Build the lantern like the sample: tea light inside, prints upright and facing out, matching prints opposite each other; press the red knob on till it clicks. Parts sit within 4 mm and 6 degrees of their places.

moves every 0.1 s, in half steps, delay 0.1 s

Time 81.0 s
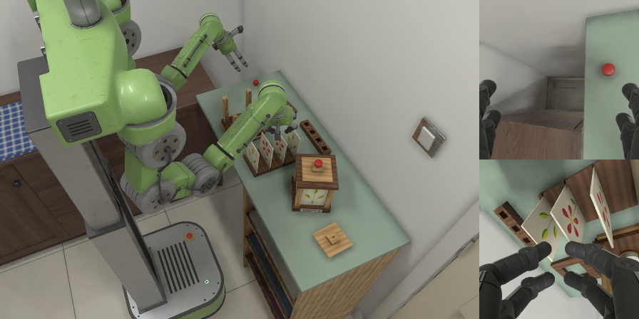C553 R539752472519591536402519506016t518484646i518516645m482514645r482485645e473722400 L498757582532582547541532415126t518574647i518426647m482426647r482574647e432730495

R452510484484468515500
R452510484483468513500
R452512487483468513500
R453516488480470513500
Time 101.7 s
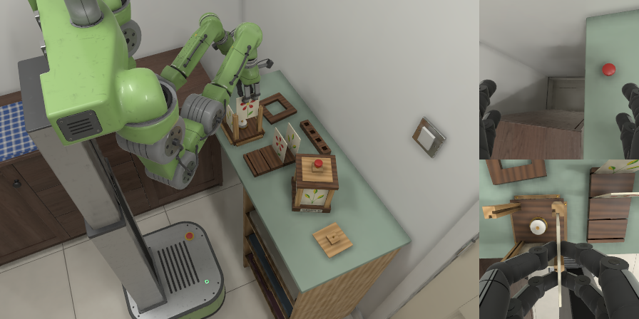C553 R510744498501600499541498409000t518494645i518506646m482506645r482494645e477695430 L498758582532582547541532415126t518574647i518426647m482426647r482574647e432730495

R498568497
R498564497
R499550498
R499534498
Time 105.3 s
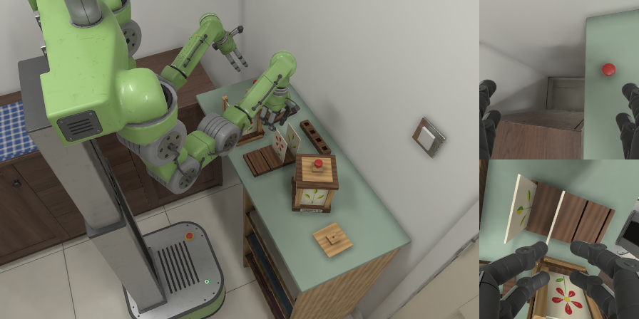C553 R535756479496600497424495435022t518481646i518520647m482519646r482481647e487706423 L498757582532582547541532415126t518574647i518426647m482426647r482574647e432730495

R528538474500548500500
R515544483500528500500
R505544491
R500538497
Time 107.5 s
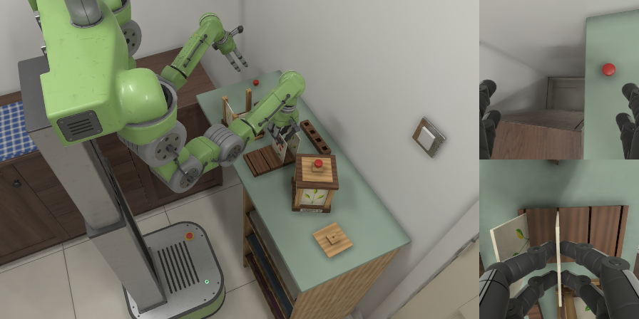C553 R540769475495600498409494460000t518493646i518506646m482507646r482493646e490714420 L498758582532582547541532415126t518574647i518426647m482426647r482574647e432730495

Ri500452454m500453456r500548455
Rt500534474i500452455
Rr500547456
hold
R498496497
R499482498
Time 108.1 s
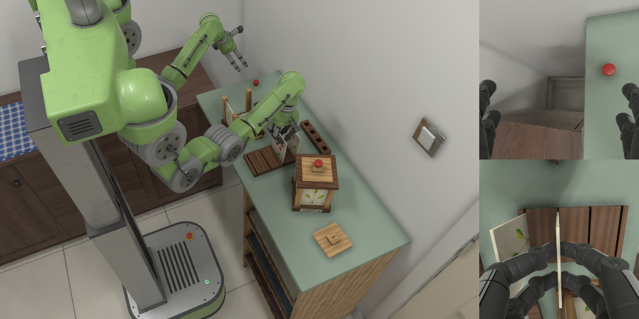C553 R540769475495600498409494460000t518494645i518506646m482506645r482494645e490714420 L498757582532582547541532415126t518574647i518426647m482426647r482574647e432730495

R500466497
R502450499
R500438500499506498500
R496418505499522498500
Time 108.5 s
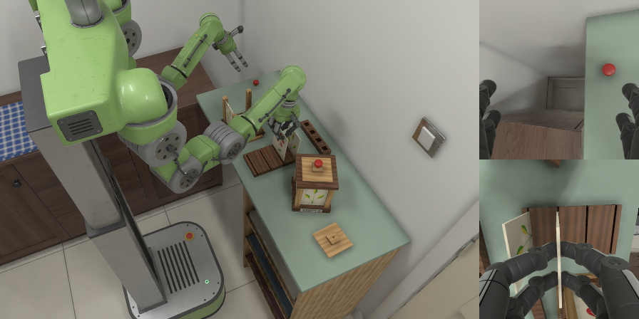C553 R541762475495600498408495460000t518494645i518506646m482506645r482494645e490712420 L498758582532582547541532415126t518574647i518426647m482426647r482574647e432730495

R491402512500538500500
R483396523500554500500e505436519 Le501502502
R471398535500564500500e497426522 Le501504502
R457410549499568498500
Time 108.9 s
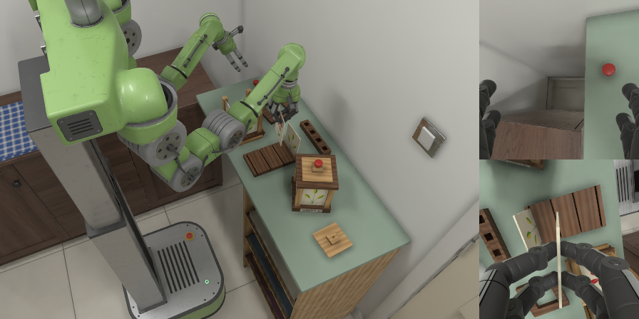C553 R538742479496600499401496489000t518494645i518506646m482506645r482494645e491702423 L498757582532582547541532415126t518574647i518426647m482426647r482574647e432731495

R445424560499568498500
R435440570499570498500
R430454574499570498500
R426468577499570498500
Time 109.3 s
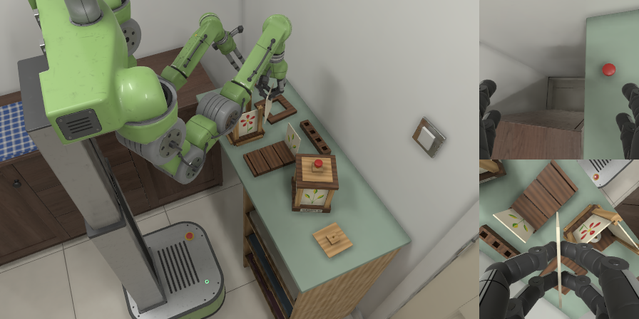C553 R527728492497600500408497538000t518494645i518506646m482506645r482494645e488692430 L498757582532582547541532415126t518574647i518426647m482426647r482574647e432731495

R423478577500568497500
R421484578500568497500
R421488578499568498500
R426500574500558500500
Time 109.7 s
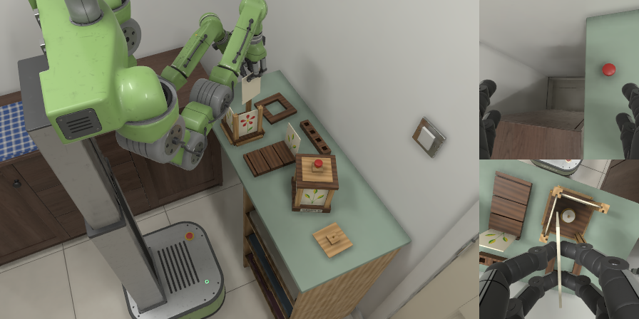C553 R511724509500600500436500577000t518494645i518506646m482506645r482494645e483690441 L498757582532582547541532415126t518574647i518426647m482426647r482574647e432731495

R436516564500544500500
R458528540503524500500
R481530517503510500500
R496522501
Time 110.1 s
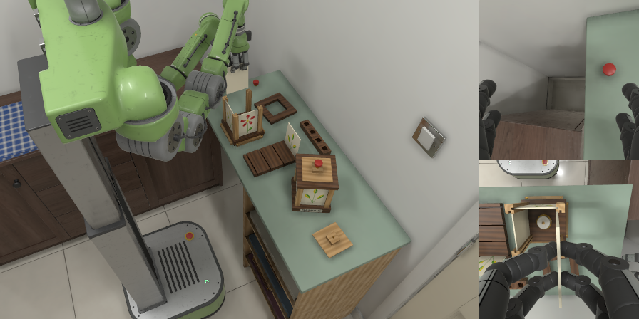C553 R500728521500600499459500591000t518494645i518506646m482506645r482494645e478691452 L497758582532582547541532415126t518574647i518426647m482426647r482574647e432731495

hold
hold
hold
R499500496502500499500
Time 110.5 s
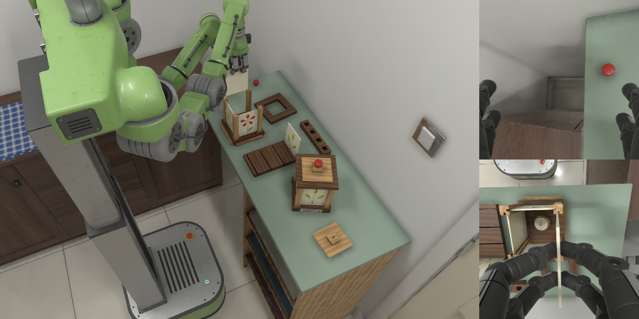C553 R500730521500600500459500591000t518494645i518506646m482506645r482494645e478694452 L498757582532582547541532415126t518574647i518426647m482426647r482574647e432731495

R499500496504500499500
R501502494
R501502494
R499504496e499492498 Le501502502
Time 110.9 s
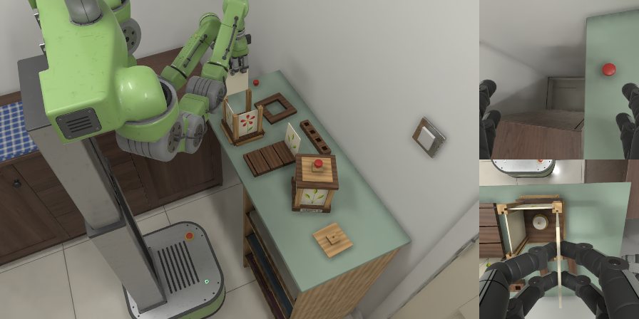C553 R500730521500600502459498591000t518494645i518506646m482506645r482494645e478695451 L498758582532582547541532415126t518574647i518426647m482426647r482574647e432731495

R498504497
R498508497
R498512497
R499514496
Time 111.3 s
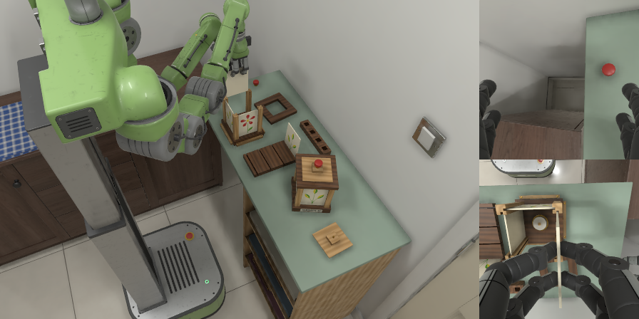C553 R500732521500600502459498591000t518494645i518506646m482506645r482494645e477695451 L498758582532582547541532415126t518574647i518426647m482426647r482574647e432731495

R499512496t500533475i500452454r500547457
hold
hold
hold
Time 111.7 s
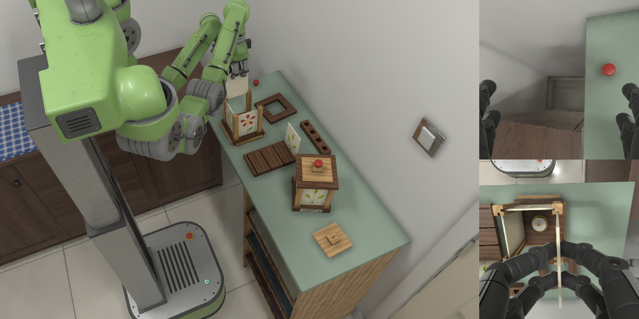C553 R500734521500600502459498591000t518494645i518506646m482506645r482494645e477697450 L498757582532582547541532415126t518574647i518426647m482426647r482574647e432731495

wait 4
R499512496 Le504512505
R498528494
R498548494
R500556497
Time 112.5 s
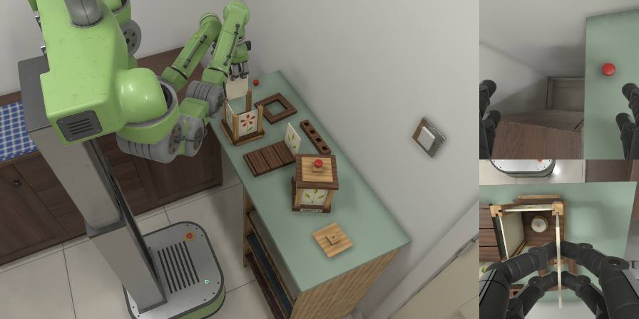C553 R500738521500600502459498591000t518494645i518506646m482506645r482494645e477700450 L497758582532582547541532415126t518574647i518426647m482426647r482574647e433733495

R499570496
R498568497
R496568495
R498564497
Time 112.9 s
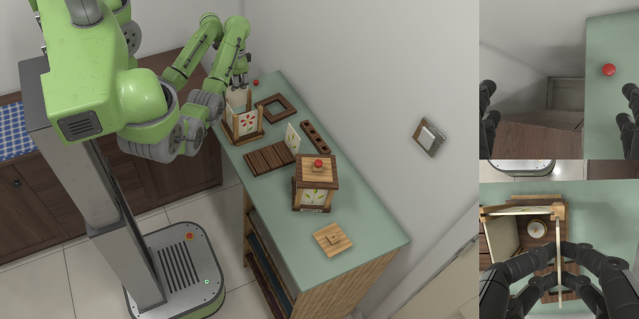C553 R500751521500600502459498591000t518494645i518506646m482506645r482494645e477706448 L498757582532582547541532415126t518574647i518426647m482426647r482574647e433733495

R499548496
R499532496
R499522496
R499518496
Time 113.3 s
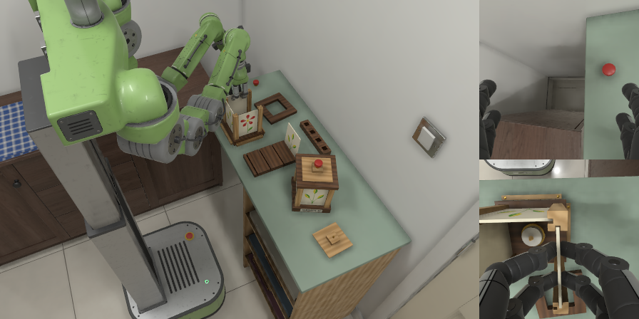C553 R500762521500600502459498591000t518494645i518506646m482506645r482494645e476710447 L498758582532582547541532415126t518574647i518426647m482426647r482574647e433733495

hold
hold
hold
Rt500526483i500460468m500461470r500539471
R499498498t500510495i500484492m500484492r500515493
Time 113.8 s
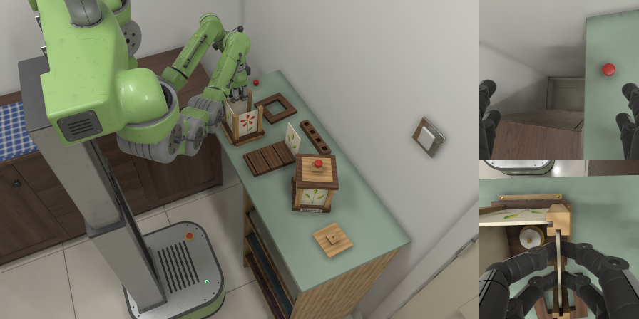C553 R500764521500600502459498591000t518494645i518506646m482506645r482494646e476711447 L498757582532582547541532415126t518574647i518426647m482426647r482574647e433733495

Rt500499500i500500501m500500501r500500501
Rt500499500i500501500m500501500r500499500
R499500496t500499499i500501499m500501499r500499499
Rt500499499i500501499m500501499r500499499
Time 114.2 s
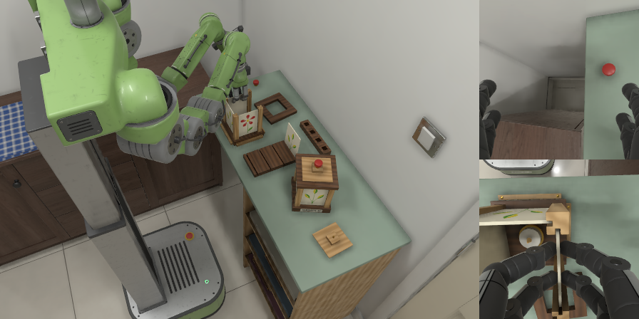C553 R500764521500600502459498591001t518491646i518508647m482508647r482492647e476710447 L498757582532582547541532415126t518574647i518426647m482426647r482574647e433733495

Rt500495500i500507500m500506500r500494500
Rt500489501i500512500m500511500r500489500
hold
Rt500495501i500506500m500506500r500494500
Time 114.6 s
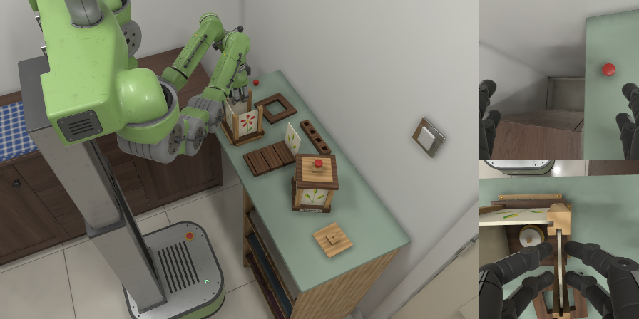C553 R500764521500600502459498591015t518484646i518515646m482515646r482485646e476711447 L498758582532582547541532415126t518574647i518426647m482426647r482574647e433733495

R498494497m500502501
R498482497
R498468497
R500454497
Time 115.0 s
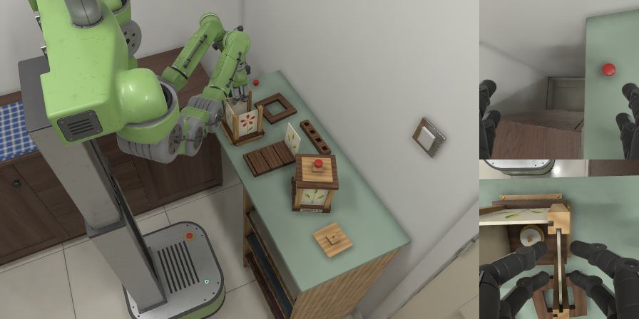C553 R500762521500600502459498591022t518481646i518519646m482519647r482481646e476710447 L498757582532582547541532415126t518574647i518426647m482426647r482574647e433733495

R502446493500502500500
R517444482500512500500
R536450468497524500500
R556468452497544500500
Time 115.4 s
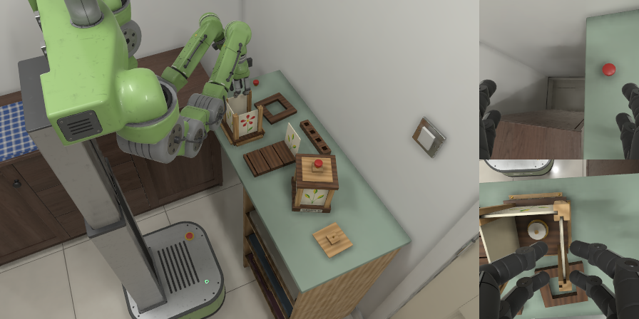C553 R503752519500600502464498593022t518481646i518519646m482519647r482481646e477708447 L498758582532582547541532415126t518574647i518426647m482426647r482574647e433733495

R569486442497560500500
R575502437496568501500
R574506438496570501500
R574508438496570501500
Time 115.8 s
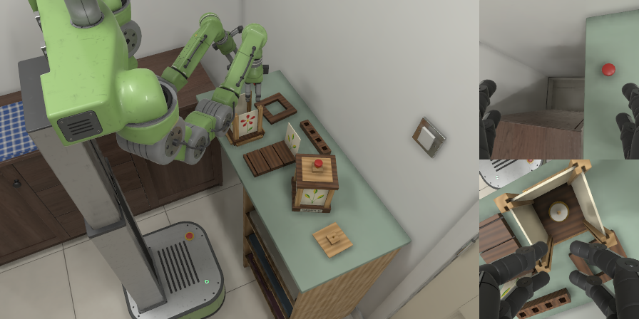C553 R517750508500600500506500600022t518481646i518519646m482519647r482481646e483709442 L498757582532582547541532415126t518574647i518426647m482426647r482574647e433733495

R574510438496570501500
R574508438496568501500
R572510437497568502500
R574510438498570501500
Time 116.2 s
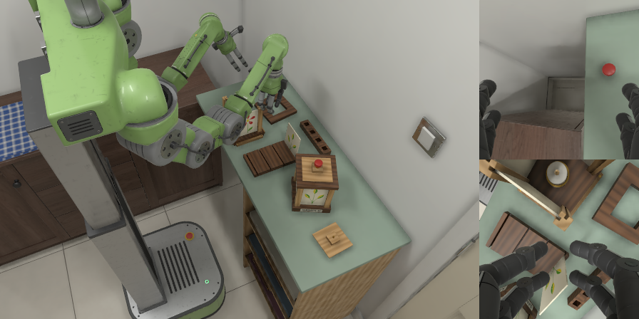C553 R532752496498600497553503585022t518481646i518519646m482519647r482481646e490711437 L498758582532582547541532415126t518574647i518426647m482426647r482574647e433733495

R574514438498570501500
R571520441498562501500
R561532445498554501500
R544540461498536501500
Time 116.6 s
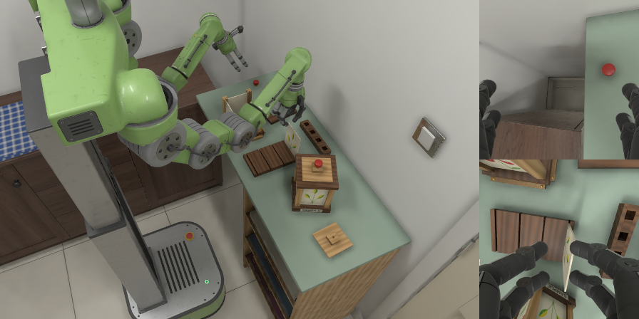C553 R548756484495600498586505551022t518481646i518519646m482519647r482481646e498713431 L498757582532582547541532415126t518574647i518426647m482426647r482574647e433733495

R523546477500516500500
R507546490
R499544496500500497500
R498544497
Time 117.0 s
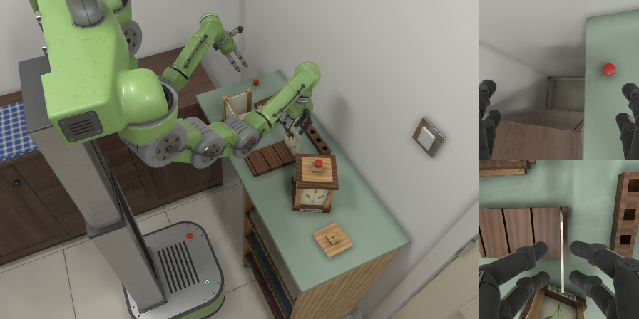C553 R552766480495600498591506541022t518481646i518519646m482519647r482481646e501715428 L498758582532582547541532415126t518574647i518426647m482426647r482574647e433733495

R498544497
R498540497
R499532498
R498518497
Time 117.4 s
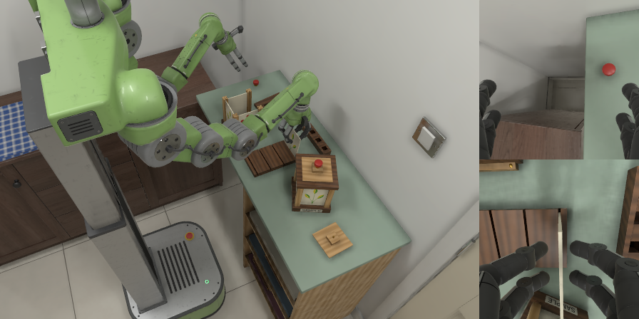C553 R552774480495600498591505541022t518481646i518519646m482519647r482481646e500717427 L498757582532582547541532415126t518574647i518426647m482426647r482574647e433733495

hold
hold
R500498497500502500500t500502501i500498501m500497500r500502501
Rt500504501i500496501m500495500r500504501
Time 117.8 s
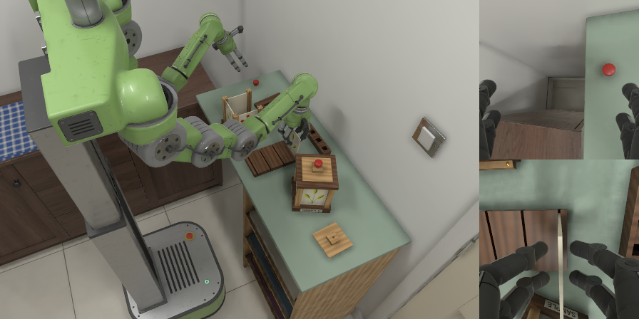C553 R552776480495600498591505541021t518481646i518519646m482519647r482481646e500717427 L498757582532582547541532415126t518574647i518426647m482426647r482574647e433733495

Rt500505500m500495500
Rt500506500i500494500m500495500r500506500
Rt500506500i500494500m500495500r500506500
Rt500506500i500494500m500495500r500506500
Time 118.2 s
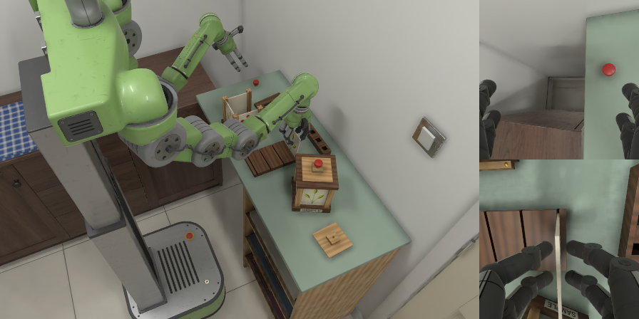C553 R552776480495600498591505540011t518487647i518514647m482513647r482486647e500717427 L498758582532582547541532415126t518574647i518426647m482426647r482574647e433733495

Rt500506500i500494500m500494500r500506500
Rt500506500i500494500m500494500r500506500
Rt500501499i500496499m500497499r500504499
Rt500515491i500478488m500478488r500522488
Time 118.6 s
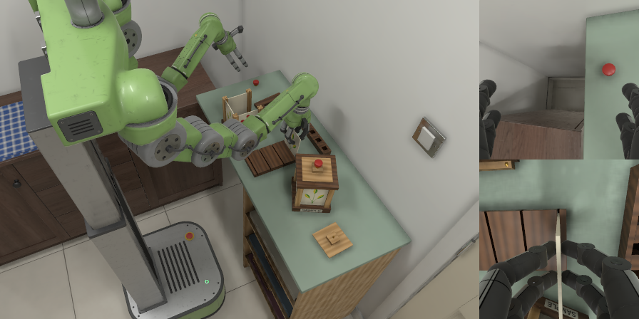C553 R552776480495600498591505540000t518493648i518509648m482509648r482492648e500717427 L498757582532582547541532415126t518574647i518426647m482426647r482574647e433733495

Rt500529480i500460470m500460470r500539470
Rt500538470i500452454m500452454r500548454
Rt500536472i500452456m500452456r500547456
Rm500453457r500546458
Ri500453457
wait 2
